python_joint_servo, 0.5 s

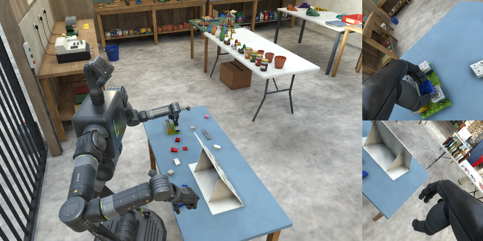R joints 26 79 -11 102 96 -72 -21, 420 -419 367, 0 0 -100, 82 58 0, 48, tips 14 15 124, 24 78 125, 6 78 125, -10 40 66, -22 39 60. L joints 1 32 17 87 -7 -94 84, 311 600 80, 1 0 -100, 24 -97 0, 25, tips 15 -27 124, 24 -67 125, 6 -67 125, -10 -43 56, -22 -41 51. Torso joints 390. Base. Camera 458 -1118 1260, -5 83 -56, 100 4 -3
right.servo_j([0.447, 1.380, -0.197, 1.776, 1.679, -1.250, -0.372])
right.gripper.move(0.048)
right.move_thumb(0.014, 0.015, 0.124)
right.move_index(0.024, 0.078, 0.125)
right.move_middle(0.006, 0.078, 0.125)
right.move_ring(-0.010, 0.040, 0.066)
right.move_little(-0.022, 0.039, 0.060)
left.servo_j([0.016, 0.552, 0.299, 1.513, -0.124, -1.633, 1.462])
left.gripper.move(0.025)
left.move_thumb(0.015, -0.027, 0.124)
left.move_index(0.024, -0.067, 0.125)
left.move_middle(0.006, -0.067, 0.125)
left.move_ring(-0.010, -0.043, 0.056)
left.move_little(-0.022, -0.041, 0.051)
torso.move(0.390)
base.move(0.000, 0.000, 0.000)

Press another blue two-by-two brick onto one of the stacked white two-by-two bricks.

right.move_thumb(0.015, 0.016, 0.124)
right.move_middle(0.006, 0.077, 0.125)
right.move_little(-0.021, 0.039, 0.060)
left.servo_j([0.047, 0.532, 0.269, 1.491, -0.158, -1.641, 1.493])
left.gripper.move(0.011)
left.move_thumb(0.019, -0.059, 0.112)
left.move_index(0.022, -0.049, 0.120)
left.move_middle(0.005, -0.051, 0.118)
left.move_ring(-0.011, -0.042, 0.056)
left.move_little(-0.021, -0.041, 0.052)
